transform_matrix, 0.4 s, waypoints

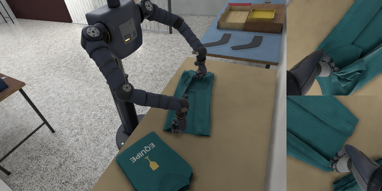R 481 -146 43, -67 -18 -72, 70 19 -69, 0, tips 16 38 126, 21 52 126, 8 51 126, -12 47 122, -28 49 109. L 401 341 60, -57 -7 -82, -81 -9 58, 0, tips 6 -53 119, 20 -36 119, 4 -60 131, -11 -42 119, -28 -49 109. Base. Camera 859 -744 942, -53 54 -66, 79 59 -15
right matrix: -0.261 0.695 -0.670 0.481 0.965 0.186 -0.182 -0.146 -0.002 -0.694 -0.720 0.043; gripper: 0.000; thumb: 0.016 0.038 0.126; index: 0.021 0.052 0.126; middle: 0.008 0.051 0.126; ring: -0.012 0.047 0.122; little: -0.028 0.049 0.109
left matrix: 0.112 -0.812 -0.572 0.401 -0.994 -0.091 -0.065 0.341 0.001 0.576 -0.817 0.060; gripper: 0.000; thumb: 0.006 -0.053 0.119; index: 0.020 -0.036 0.119; middle: 0.004 -0.060 0.131; ring: -0.011 -0.042 0.119; little: -0.028 -0.049 0.109
base: 0.000 0.000 0.000

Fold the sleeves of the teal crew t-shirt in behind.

right matrix: -0.261 0.691 -0.674 0.482 0.965 0.191 -0.177 -0.146 0.006 -0.697 -0.717 0.042; thumb: 0.022 0.086 0.097; index: 0.018 0.025 0.112; middle: 0.005 0.038 0.119; ring: -0.012 0.048 0.122
left matrix: 0.112 -0.813 -0.571 0.402 -0.994 -0.091 -0.065 0.342 0.001 0.575 -0.818 0.057; thumb: 0.020 -0.081 0.101; index: 0.018 -0.025 0.112; middle: 0.005 -0.033 0.117; little: -0.028 -0.050 0.109
